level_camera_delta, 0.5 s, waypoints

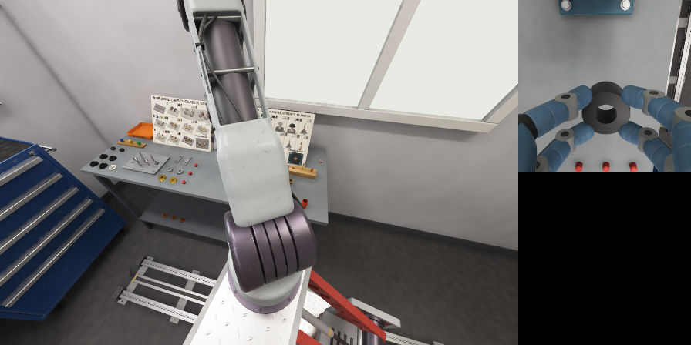R -155 562 614, -1 100 1, -22 1 -98, 24, tips 19 -18 146, 18 22 146, -18 20 145, -18 -18 146. Base. Camera 1518, 0 72 69, 100 0 0

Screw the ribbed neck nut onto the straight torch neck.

R655399475500500499485t499517493i501474489m501477491r501523490 B500500500
